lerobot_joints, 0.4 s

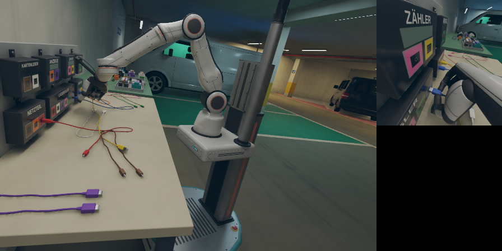R joints 17 24 106 -80 48 135, 660 -325 900, 47 -16 -87, -26 -96 3, 2, tips 27 49 155, 26 81 156, 9 64 89, -14 61 79, -31 60 72. Torso joints 448. Base. Camera 690 812 1210, -50 -81 -31, -86 47 18
{"j1.pos": 17.0, "j2.pos": 23.7, "j3.pos": 106.1, "j4.pos": -79.9, "j5.pos": 48.2, "j6.pos": 135.3, "grip.pos": 1, "thumb_x.pos": 27.1, "thumb_y.pos": 49.4, "thumb_z.pos": 154.5, "index_x.pos": 25.7, "index_y.pos": 81.1, "index_z.pos": 156.2, "middle_x.pos": 9.0, "middle_y.pos": 63.9, "middle_z.pos": 88.7, "ring_x.pos": -14.4, "ring_y.pos": 61.2, "ring_z.pos": 79.0, "little_x.pos": -31.3, "little_y.pos": 59.9, "little_z.pos": 71.7, "t1.pos": 448.0, "forward.pos": 0.0, "left.pos": 0.0, "turn_left.pos": 0.0}

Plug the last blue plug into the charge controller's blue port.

{"j1.pos": 17.0, "j2.pos": 24.5, "j3.pos": 104.9, "j4.pos": -79.7, "j5.pos": 48.4, "j6.pos": 134.7, "grip.pos": 0, "thumb_x.pos": 27.8, "thumb_y.pos": 60.7, "thumb_z.pos": 150.0, "index_x.pos": 27.7, "index_y.pos": 70.2, "index_z.pos": 150.7, "middle_x.pos": 9.0, "middle_y.pos": 64.7, "middle_z.pos": 88.4, "ring_x.pos": -14.1, "ring_y.pos": 61.1, "ring_z.pos": 78.4, "little_x.pos": -30.7, "little_y.pos": 59.9, "little_z.pos": 72.0, "t1.pos": 448.1, "forward.pos": 0.0, "left.pos": 0.0, "turn_left.pos": 0.0}
